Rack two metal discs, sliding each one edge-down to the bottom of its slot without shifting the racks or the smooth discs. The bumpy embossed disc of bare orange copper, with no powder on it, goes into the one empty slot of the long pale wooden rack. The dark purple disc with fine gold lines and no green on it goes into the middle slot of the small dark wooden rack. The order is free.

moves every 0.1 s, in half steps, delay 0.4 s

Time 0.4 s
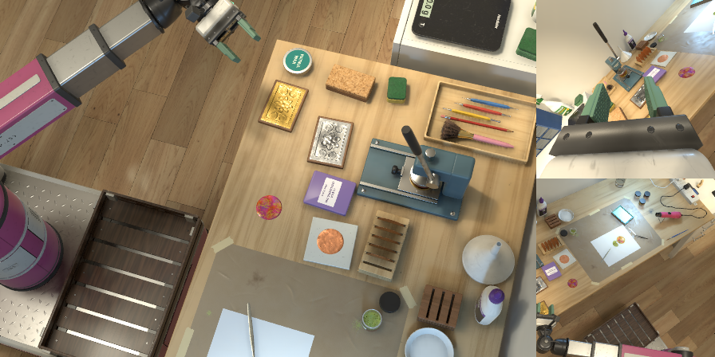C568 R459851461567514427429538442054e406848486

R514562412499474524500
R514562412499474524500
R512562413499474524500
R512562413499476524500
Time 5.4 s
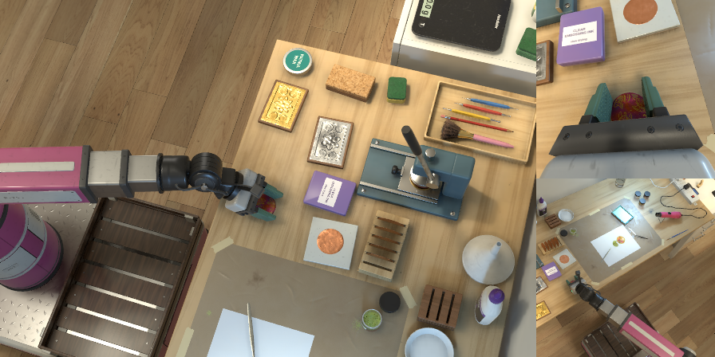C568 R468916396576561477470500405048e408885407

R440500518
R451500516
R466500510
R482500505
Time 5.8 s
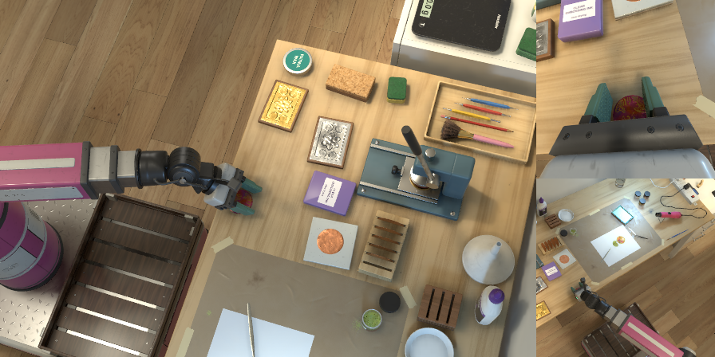C568 R455916400576561477470500405048e396885410

hold
hold
R500502500
hold
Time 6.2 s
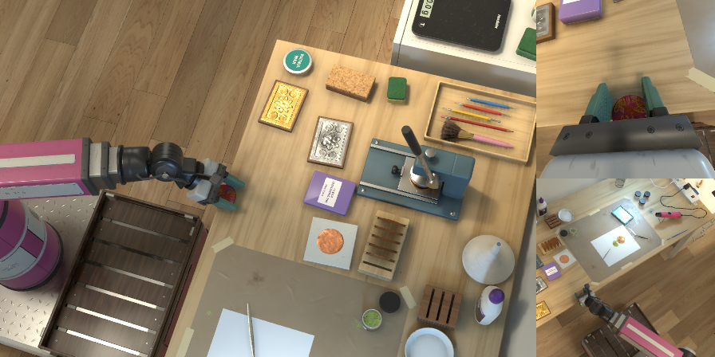C568 R446916403576561477470500405048e386885412

hold
R497486499502506499500
R497474499507514496500
R499474498509522492500
R501486497511530488500
R499492498512532485500
R496492498513532484500
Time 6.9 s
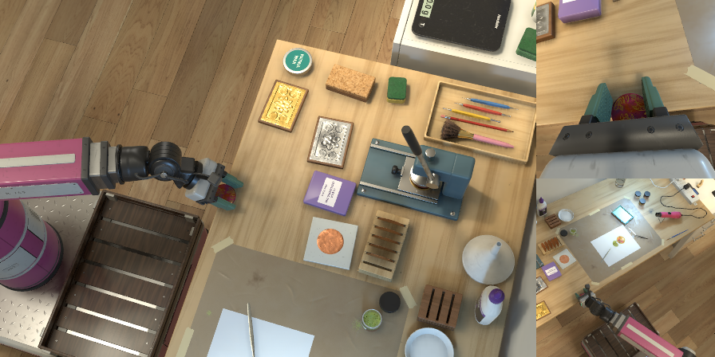C568 R446916403576561476470500405048e384884413

R494492499512532482500
R494494502512534482479
R492494503513532480500
R491492501513530480500
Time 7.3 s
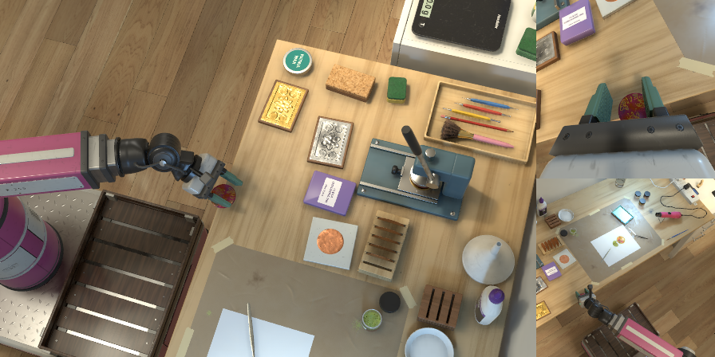C568 R445911403575557465451511413048e384883417

R488492500512530478500
R489494502512530478500
R489496505512528475500
R489496505511526473500
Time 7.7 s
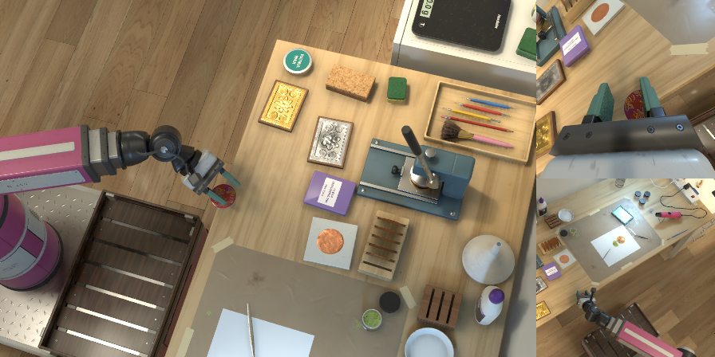C568 R443910403572551453435526429028e384884422

R486498504511526473500
R484498505513524472500
R484498505512522471500
R483498507511522469500
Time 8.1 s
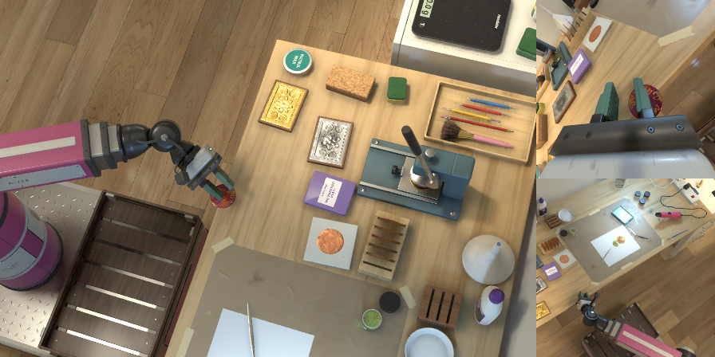C568 R441909404569544442427543447027e384886427

R482498509511520469500
R482498509512518468500
R482500509511516466500
R481500510511514466500
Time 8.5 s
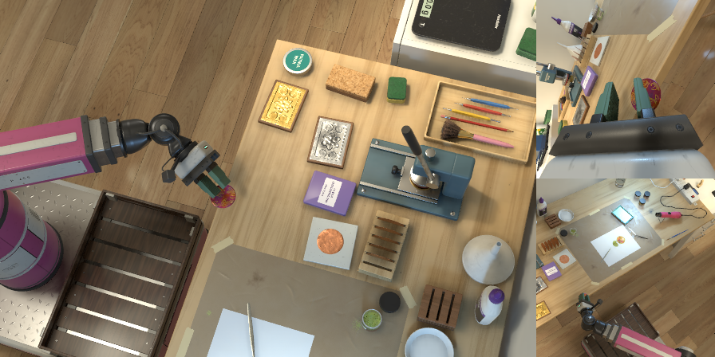C568 R438909405566535433430562464027e382890432

R479506511511512466500
R478510510510510465500
R482516509512508463500
R486522507512508463500
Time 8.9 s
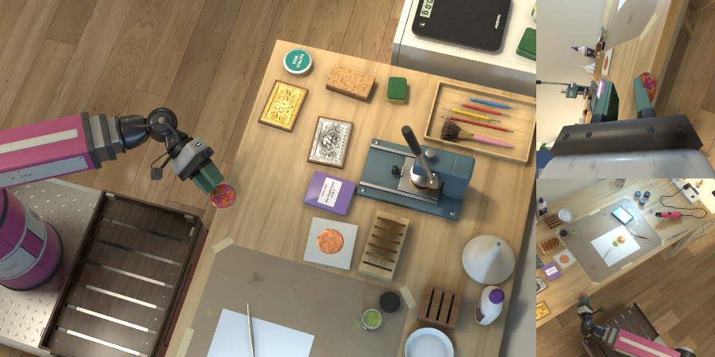C568 R434909407563525427443579478027e380894436

R493524504512506463500
R498524501512504463500
R500524500510502465500
R499522498510502467500
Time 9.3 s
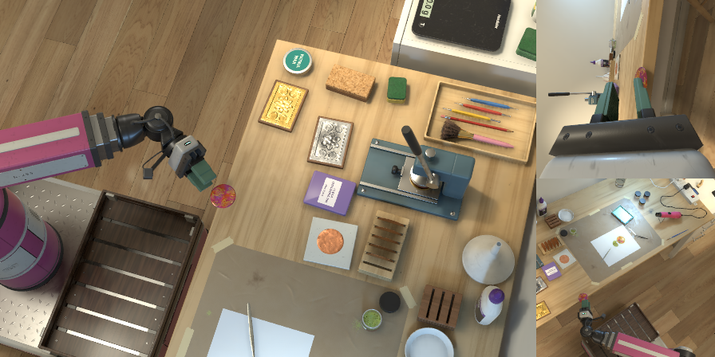C568 R429911410563515424465593489027e376900439

R501512497507502478500
R502502499
hold
hold
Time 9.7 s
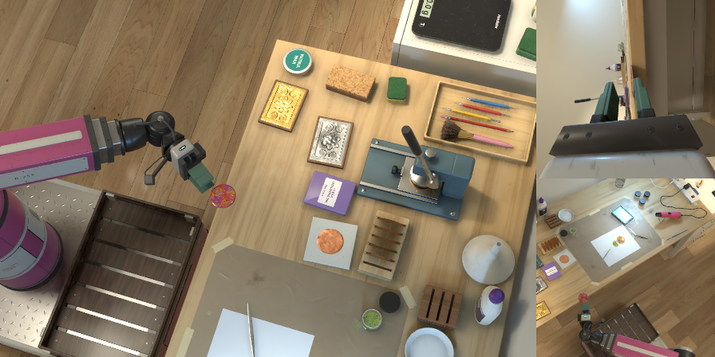C568 R428917410563504422490600497027e376908441

R511500483500500500496
R520500472500500500490
R522498471
R517498479
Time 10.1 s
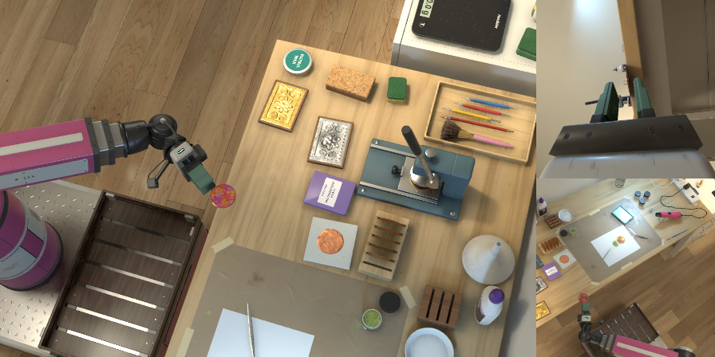C568 R429918410562500422500600500027e376911441

R508498487
hold
hold
R502498499500500500484
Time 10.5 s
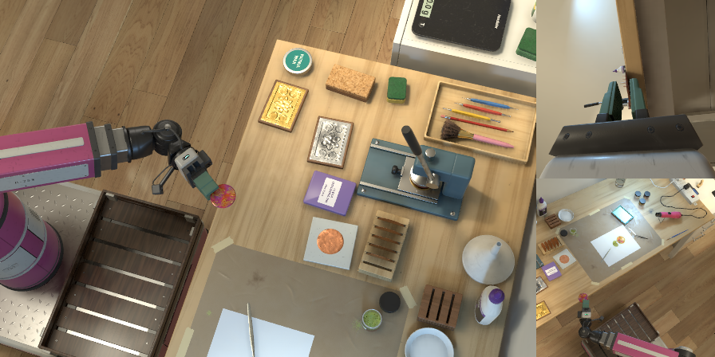C568 R432918406562500422500600500017e379912437

hold
hold
hold
hold
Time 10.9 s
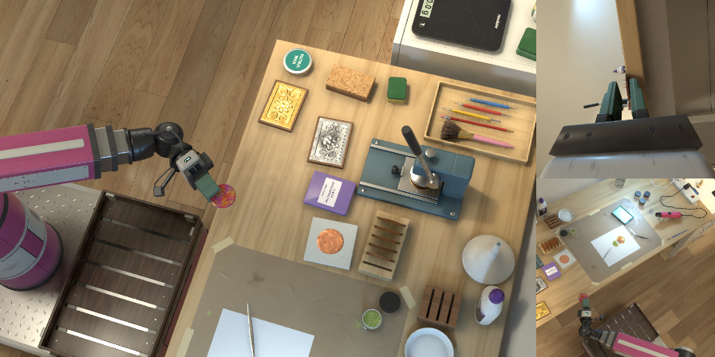C568 R433918405562500422500600500017e380912436

hold
R503470498501500504500
R511442495501500509500
R523424485502502511500
R539422472502502511500
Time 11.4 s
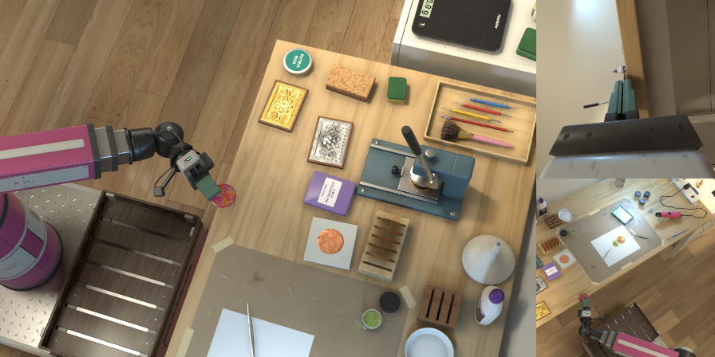C568 R433918405562500422500600500000e380912436

R559434459500502512500
R573452447500502514500
R583462444501502516500
R583464444503502519500
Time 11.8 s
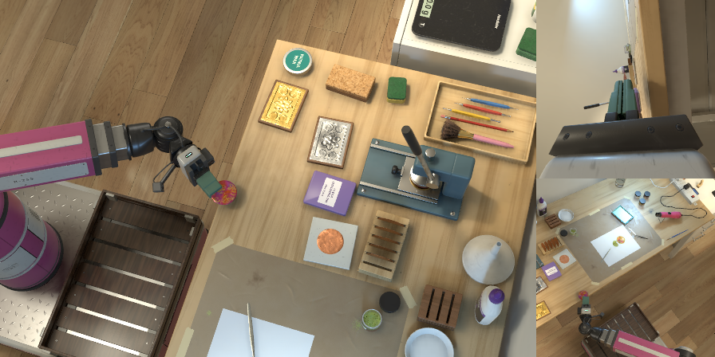C568 R435909403562504422495600501000e382902435

R585470444503504522500
R586474446502504525500
R587476447503504527500
R587478447504504528500
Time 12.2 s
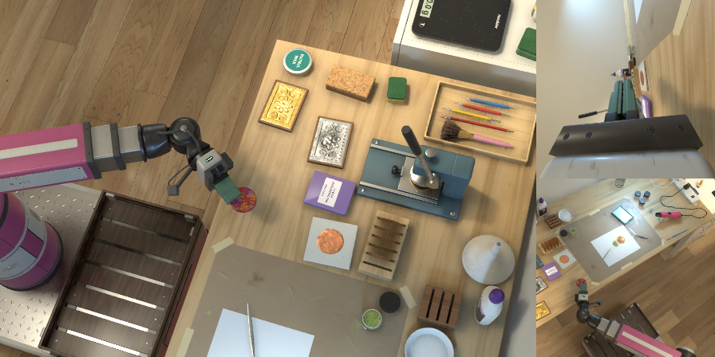C568 R450898394560511421484599502000e397890428

R589480449505506530500
R589482449505506530500
R590484451504504531500
R590486451505504533500
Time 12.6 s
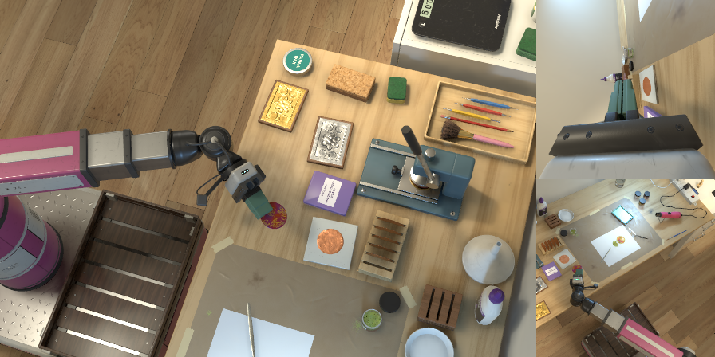C568 R468892382554524420467594505000e417880419

R591486452505506533500
R591488452505506533500
R592492454503506534500
R591492452504506536500
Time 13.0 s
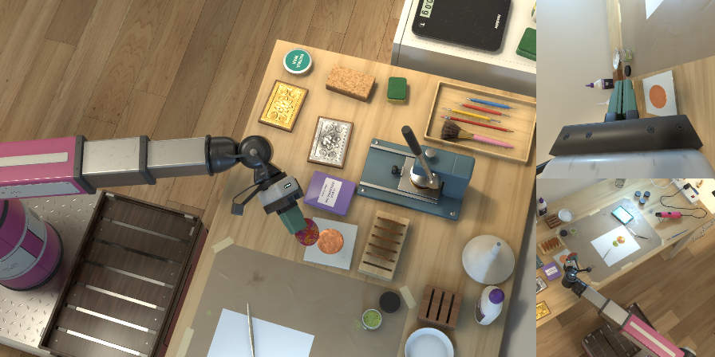C568 R487889372545538419447584510000e441871410

R592492454506506534500
R591494457506506534500
R591496457506506534500
R591496457504504536500
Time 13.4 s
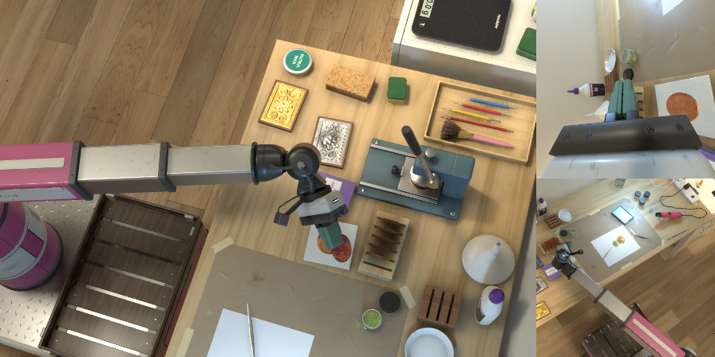C568 R506886362530550419428568515000e467864402

R591496457504504536500
R592498459504506536500
R592498459506506534500
R591500460506506534500
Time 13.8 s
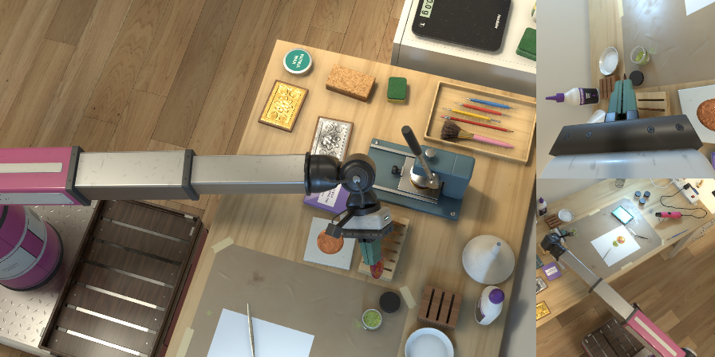C568 R525885353513559420414547521000e495859393

R586502463504506536500
R575508468505506533500
R548520478503504519500
R521532489
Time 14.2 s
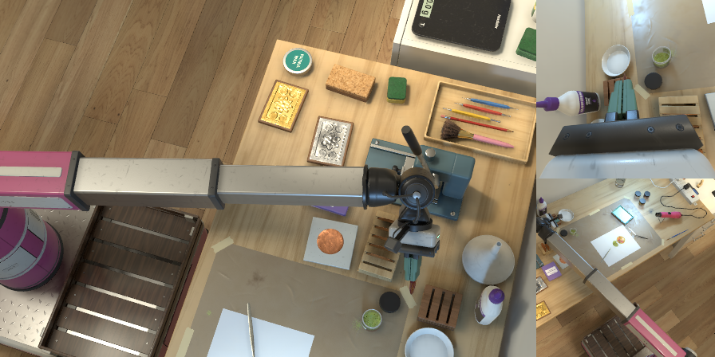C568 R545885344494562422406522526000e524857384

R505530497
R502522499500498500500
R500510500
hold
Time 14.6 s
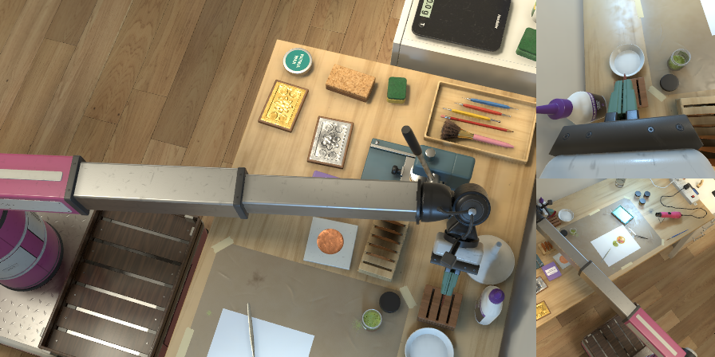C568 R560888338477562425405501530000e548859377

R499498498
hold
hold
hold
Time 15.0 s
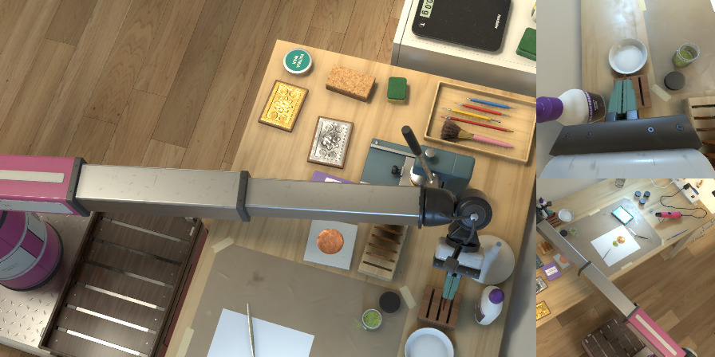C568 R561893337477561425404500529000e548864376

R496512493500502500500
R492526488
R493528490501502502500
R495518496
R499508498
R500502500
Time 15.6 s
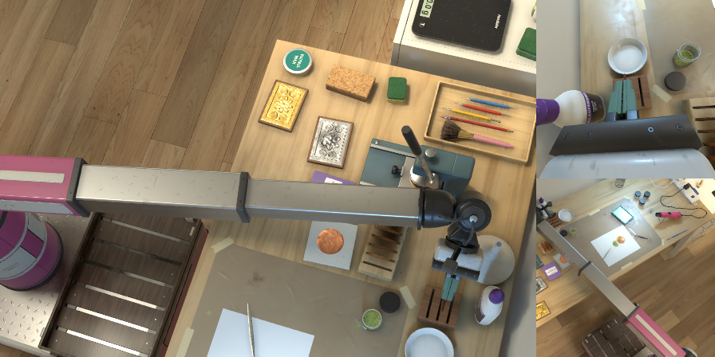C568 R561895336477561425405500530000e548865376

hold
hold
hold
R499502498499500498500
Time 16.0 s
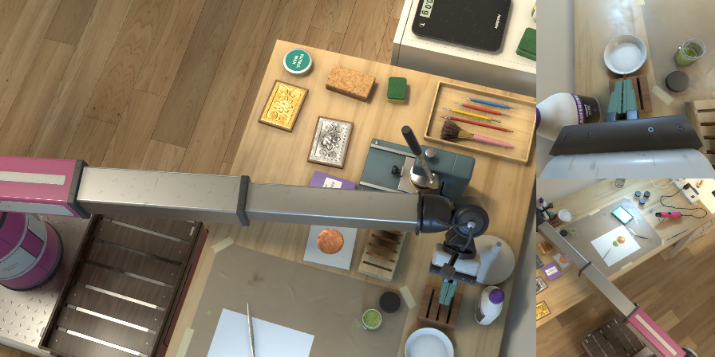C568 R560898336476562425405499530000e548869375

R499504498499498498500
R499508498
R500508500
R500510500
R500508500
R499508498
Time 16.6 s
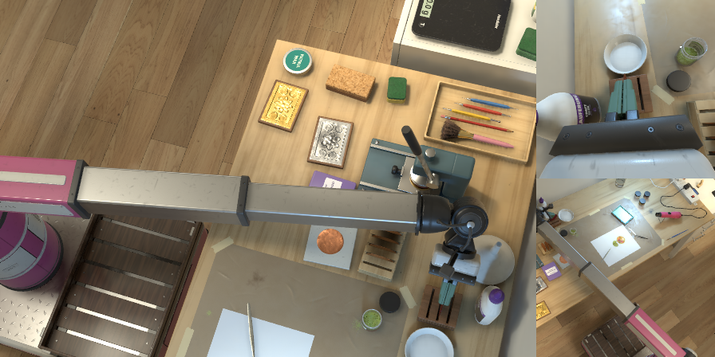C568 R560899336477561425405500530000e547870375

R499508498
R499510498
R500510500
R500508500
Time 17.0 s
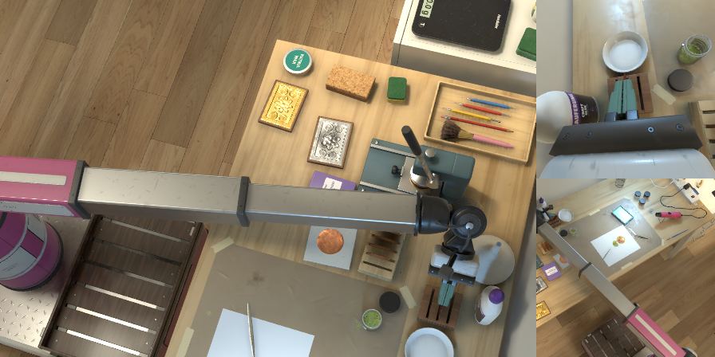C568 R560901336477561425404500530000e547872375

R500508500
R499508498
R499508498
R500498500
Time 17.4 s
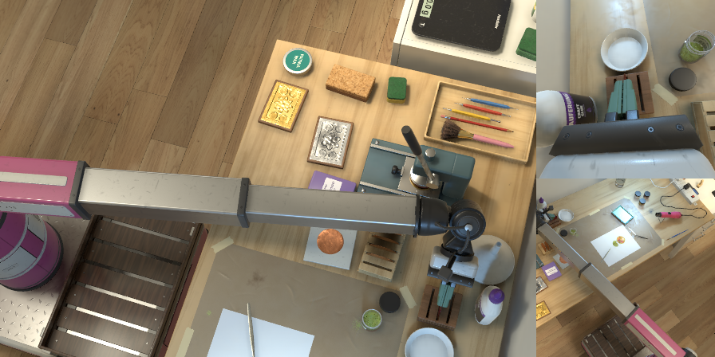C568 R560904336477561425404500530000e547875375

hold
hold
hold
hold
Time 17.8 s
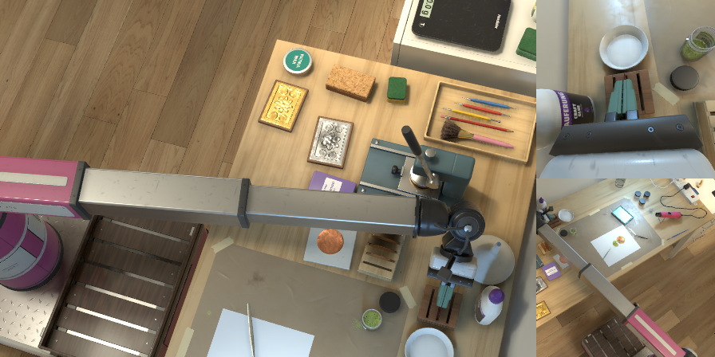C568 R560905336477561424404500529000e547876375

R499498498
R499498498500500500510
R499498498500500500509
hold
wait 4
